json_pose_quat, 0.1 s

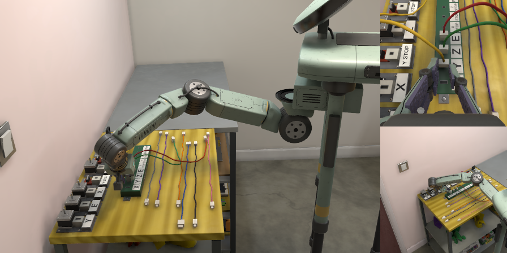R 743 292 60, 20 -61 -77, -95 -30 -1, 19. Base. Camera 150 1279 754, 31 -85 -42, -95 -32 -5
{"arm": {"position": [0.743, 0.292, 0.060], "rotation": [0.200, 0.757, -0.557, 0.277], "gripper": 0.019}, "base": [0.000, 0.000, 0.000]}

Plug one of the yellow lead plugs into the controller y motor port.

{"arm": {"position": [0.743, 0.292, 0.056], "rotation": [0.198, 0.756, -0.558, 0.281], "gripper": 0.000}}
